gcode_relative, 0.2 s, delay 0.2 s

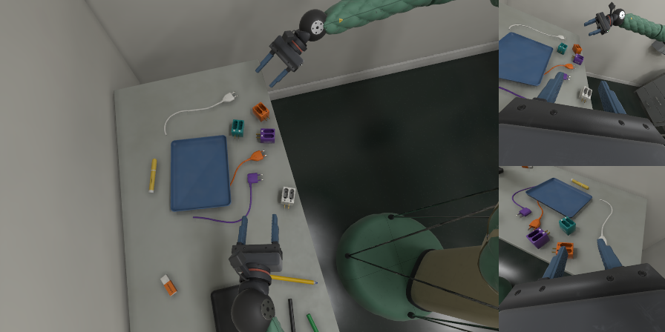R 868 -143 136, 35 77 -53, 93 -22 29, 56. L 630 284 204, 44 -83 -35, -82 -53 22, 66. Camera 567 371 907, 22 -26 -94, -85 -53 -5

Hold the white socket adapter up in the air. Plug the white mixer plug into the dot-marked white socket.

T1 G91 G1 X16.8 Y10.1 Z-9.6 A-6.6 B4.2 C-2.6 S56.4
T2 G91 G1 X-5.2 Y-16.1 Z-16.8 A2.1 B-0.6 C-1.3 S66.2
